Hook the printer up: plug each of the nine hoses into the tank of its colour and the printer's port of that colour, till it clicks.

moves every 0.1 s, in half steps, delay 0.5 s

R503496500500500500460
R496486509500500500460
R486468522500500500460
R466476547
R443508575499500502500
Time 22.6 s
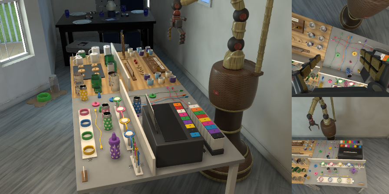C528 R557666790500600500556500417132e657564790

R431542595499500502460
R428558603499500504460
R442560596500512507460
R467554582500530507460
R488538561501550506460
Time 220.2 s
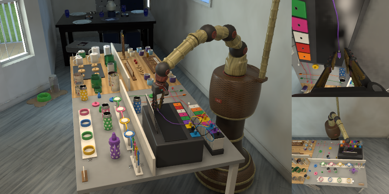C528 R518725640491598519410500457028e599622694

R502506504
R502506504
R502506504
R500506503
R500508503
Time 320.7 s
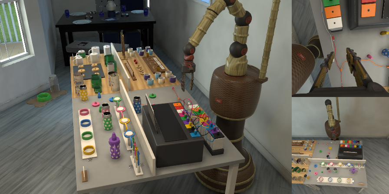C528 R573729709499600504401499489044e633579738

R513590537
R508574516
R505544504
R503516502502500501500
hold
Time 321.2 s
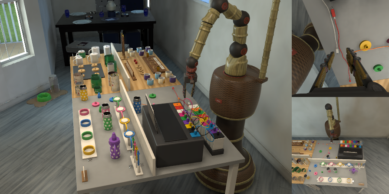C528 R578755730498599516400499495044e620591736

hold
hold
hold
R501500498
R498502496501498498500
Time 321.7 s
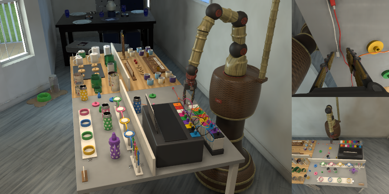C528 R579765732498598517400499495044e615599735

R498506496500496497500
R498508499
R500508500
R502508501
R502508501
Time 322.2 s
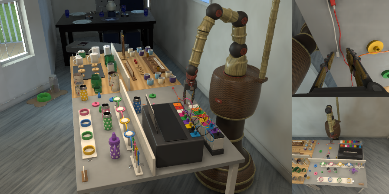C528 R579765732498598518400499494044e615600734

R503508502
R502508501
R502508501
R502508501
R502508501
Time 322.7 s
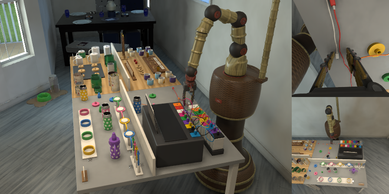C528 R579768731499598517400500493044e612602734

R502508501
R502498501
hold
hold
hold
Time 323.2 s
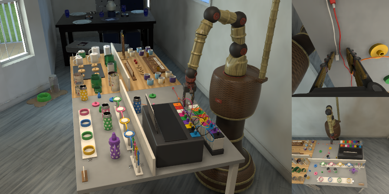C528 R578771731499598517400500493044e611604733

hold
hold
R502498501500500500460
R502498501500500500460
R502498501500500500460
hold
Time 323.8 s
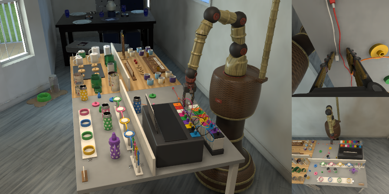C528 R579771731499599517400500493044e611604733

hold
R503498500500500500460
hold
hold
hold
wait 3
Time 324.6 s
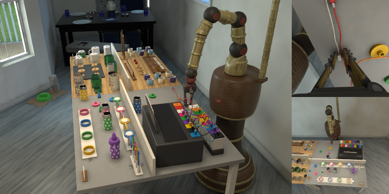C528 R579771731499598517400500493016e611604733

hold
hold
hold
hold
hold
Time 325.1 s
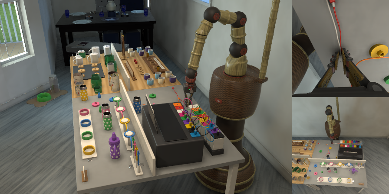C528 R579771731499598517400500493012e611604733

R502498501
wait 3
R502494501
R502490501
R502486501
R502486501
R500484500
R500484500
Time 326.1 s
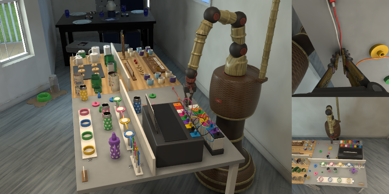C528 R579771731499598517400500493011e611604733

R502484501
R503486502
R502486501
R502486501
R502486501
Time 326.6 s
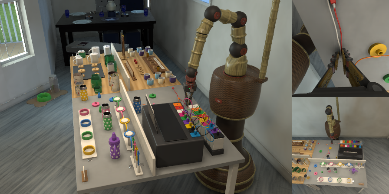C528 R579768731499599517400500493011e613601734

R500484503
R499484502
R500484500
R502486501
R502486501
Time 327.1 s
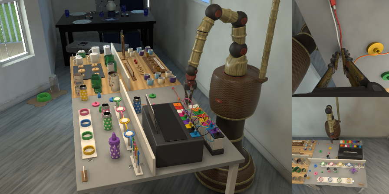C528 R579765731499598517400500493011e615599734

R503486502
R502486501
R502486501
R500484500
R502484501
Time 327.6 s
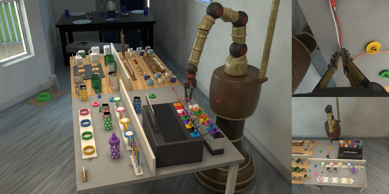C528 R578762731499599517400500493011e616597735

R502484501
R502486501
R502486501
R502486501
R502486501
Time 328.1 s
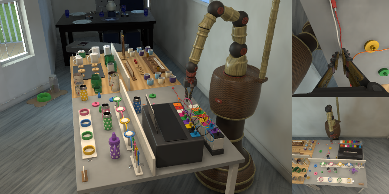C528 R579759731499599517400500493011e618594736

R502484501
R502484501
R500488500
hold
hold
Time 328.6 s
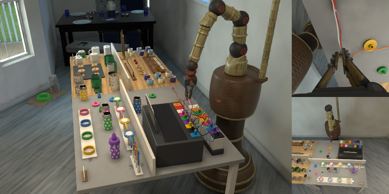C528 R579756731499599517400500493011e620592737

R502496501
R503484502
R503468502
R502444501
R502420501
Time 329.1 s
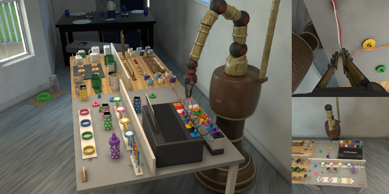C528 R579754731499599517400500493011e621591737

R499390502
R500368503501498498500
R499354504501492498500
R498352506501484498500
R500362503501472498500
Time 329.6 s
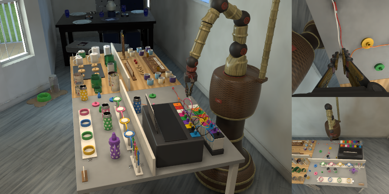C528 R579746731498599517400499493011e628585740

R502376494501460498500
R503398475502446497500
R503418458501436498500
R502440440501426498500
R504456434501426498500
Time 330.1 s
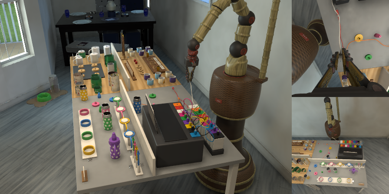C528 R579709732496599516402499482011e653570750

R503474455500450500500
R500488483498480499500
hold
R499498504
hold
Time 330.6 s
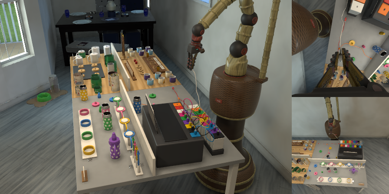C528 R580691722489598514423500436011e665566755

hold
hold
R502498504
hold
hold
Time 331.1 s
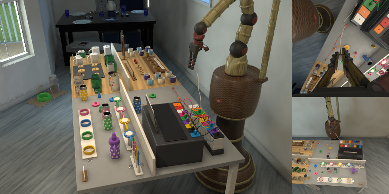C528 R580689718488598512433501426011e666566755

hold
R504488461500468500500
R507480416500434500500
R512480385500418500500
R516488376498418499500
R520490371497418498500
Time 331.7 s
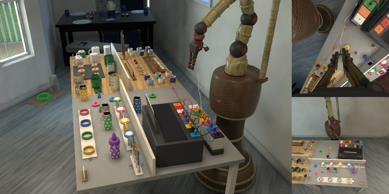C528 R580689718487598512433501426011e666566755

R525486370497416498500
R529476378497416498500
R532468388497416498500
R532456398497418498500
R534450406498418499500
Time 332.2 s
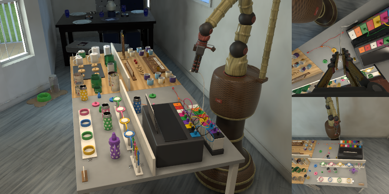C528 R584685687483598502499502400011e663566750

R534440416498418499500
R536436427500418497500
R535428439501418496500
R533420447504418495500
R532412456509418494500
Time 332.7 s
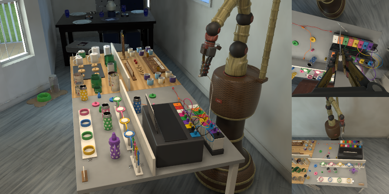C528 R591677662486599491560501420011e660566744

R532404466514420495500
R529396477518422499500
R528390488520422502500
R528384498524422505500
R525380506526422509500
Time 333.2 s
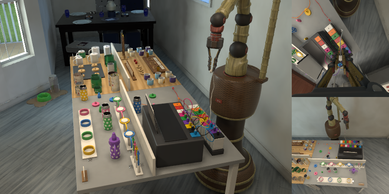C528 R600659646497599488598501480011e659565740

R522382511526422512500
R517386515524422515500
R507392517520422520500
R498396520518422523500
R488404521516426526500
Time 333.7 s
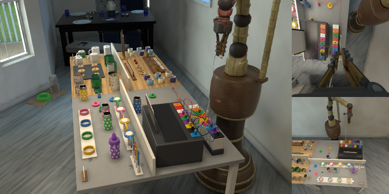C528 R608632642496600505588501547011e658565733

R476410520513430527500
R462418515509438529500
R450426511506446532500
R435436505503456534500
R424442499500466534500
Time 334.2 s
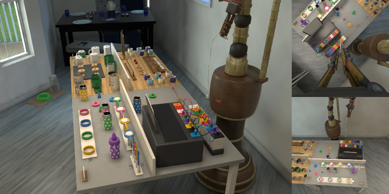C528 R609606645472595511538500592011e663564735

R411456493499478536500
R402474485497488538500
R395498481496496536500
R395518478496498536500
R397538482495500538500
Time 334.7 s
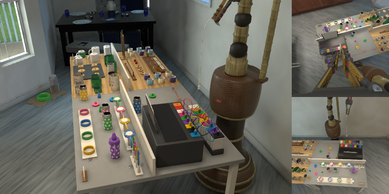C528 R595588647445583498495499600011e666562743

R403554484495500538500
R412564488495498538500
R424570489495498538500
R434574492496500536500
R444576492495500534500
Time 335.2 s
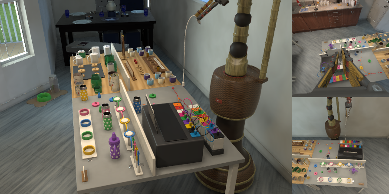C528 R566590640420560492490499599011e664563742

R458576494495498531500
R467574498496498526500
R478568504496500519500
R484562505497500515500
R489550505499500509500
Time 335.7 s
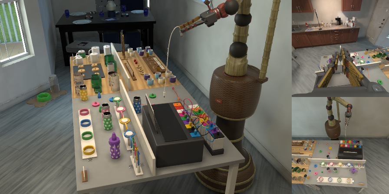C528 R548608637406532490489499599011e660566737

R492540504499500504500
R495524504
R498514503
hold
hold
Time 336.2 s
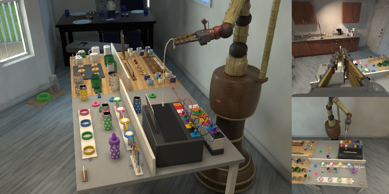C528 R543623636402518489489499599011e656571730

hold
hold
R499498504
R498496506
hold
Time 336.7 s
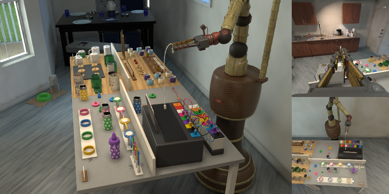C528 R542627636402517489489499599011e655572728

hold
hold
hold
hold
R501500508
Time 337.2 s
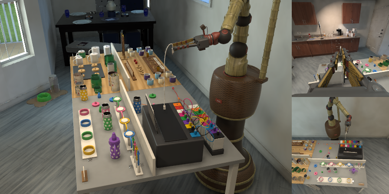C528 R542627636402517489489499599011e655572728

R498514530
R494530560
R492546583
R490558592
R491570590
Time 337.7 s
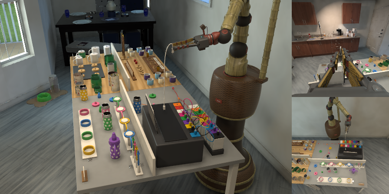C528 R542628637402517489489499599011e655572729

R494576582
R503584574
R515584565
R545576550
R574560534
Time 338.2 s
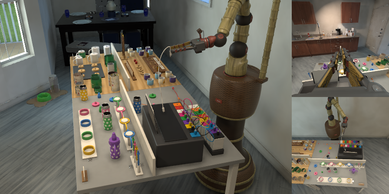C528 R540640655402517489489499599011e657572736

R595548519
R602542510
R597550506
R587562509
R577576514
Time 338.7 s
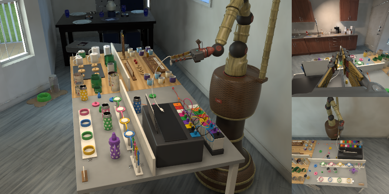C528 R547661669402517489489499599011e658575738

R570582516
R561590517
R551596515
R538604513
R530606510
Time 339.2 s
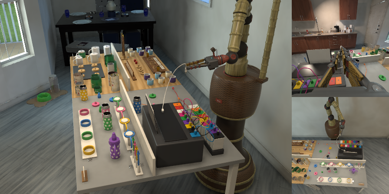C528 R571676671402517490489499599011e661578734

R521608508
R513608507
R505604506
R504596505
R502580504
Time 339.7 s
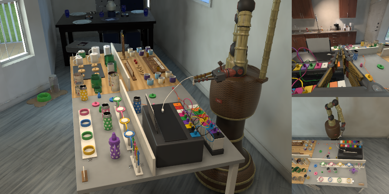C528 R584704674402517490490499599011e660591715

R502560504
R500532503
hold
hold
R500496503
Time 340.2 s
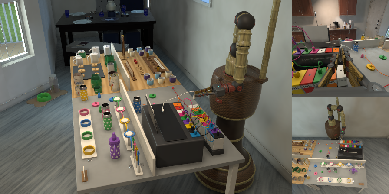C528 R585728675402516490490499599011e656613696

hold
hold
hold
R500498500
hold
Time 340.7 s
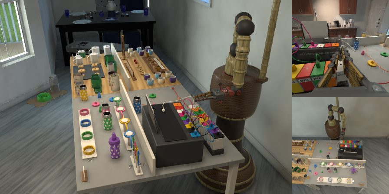C528 R585732675402517490489499599011e655616694

hold
hold
R501498506
R504500508
R504504508
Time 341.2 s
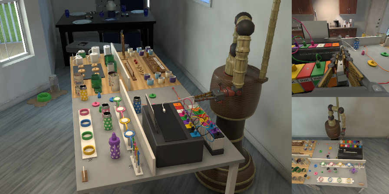C528 R585732675402517490489499599011e655617694

R504506505
R500508503
R500508503
R500508503
R500506503
R500506503498500499500
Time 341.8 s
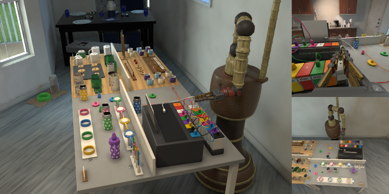C528 R585733675402517490489499599011e655618693

R500508503500500497500
R500510503
R500512503501500496500
R499516504
R499518504
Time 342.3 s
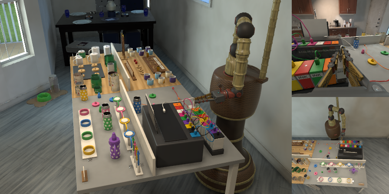C528 R585736675402517490490499599011e655620692

R499520504
R498522503
R499520504
R499526504500498493500
R499530504
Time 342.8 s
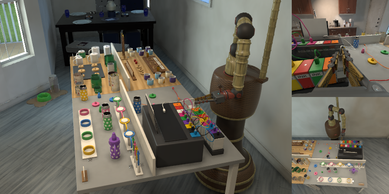C528 R585737675402517490490499599011e655622691

R497498500500500500500
hold
R497498500
hold
hold
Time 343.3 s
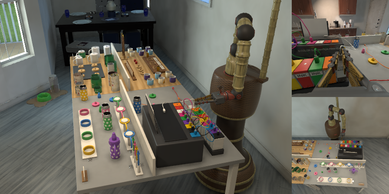C528 R586738675402514490490499599011e654624690

hold
R500496503500500500500
hold
hold
hold
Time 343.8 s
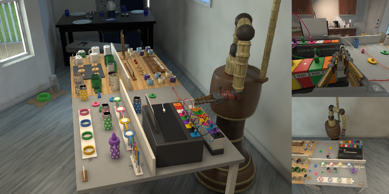C528 R585738675402515490490499599011e655623690

R500496503499500502513
hold
hold
hold
hold
hold
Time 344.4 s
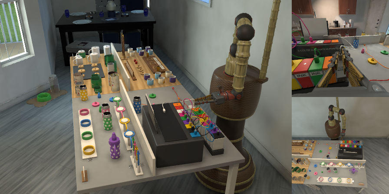C528 R585738675402516491490498600011e655623690

hold
hold
hold
hold
R501498506
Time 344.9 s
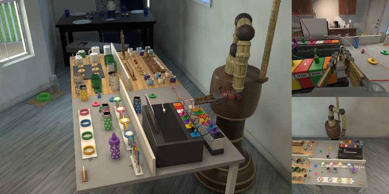C528 R585738675402515491490499600024e655623690

R501498506498500499500
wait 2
R503492502500500500504
R518470503
R534442505501500498500
R535410503500506490500
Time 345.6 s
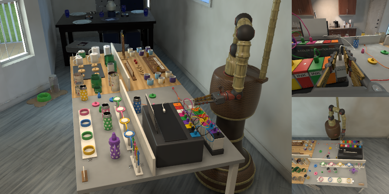C528 R585738676402515490490499600024e655623690

R523388502500512480500
R508386499501524468500
R498400499501534461500
R489412492496542458500
R482420487493546455500
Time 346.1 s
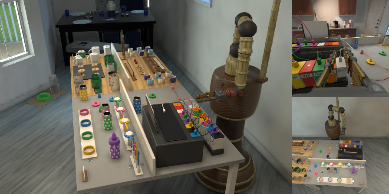C528 R591728676402518491491499600028e661612696

R468428479489546457500
R454440474486546458500
R440456471483546458500
R430470467479548460500
R425488468474550461500
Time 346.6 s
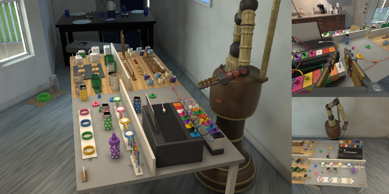C528 R590704674415549517519499598028e662582718

R422498468471550462500
R421506470466550465500
R421512472462552467500
R424516475458552469500
R424518475454552474500
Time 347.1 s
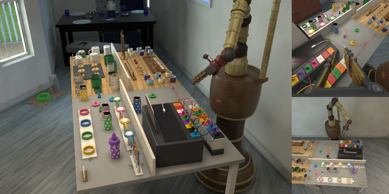C528 R575695665451580535558499582028e649578717

R427522474453552480500
R427526474450552484500
R419534468452550488500
R411546465456546493500
R415564463470532498500
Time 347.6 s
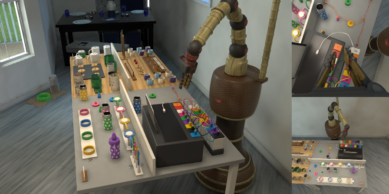C528 R553699656494599514590499544028e627585713

R429576465483516500500
R459578475
R485568489
R503540500
hold
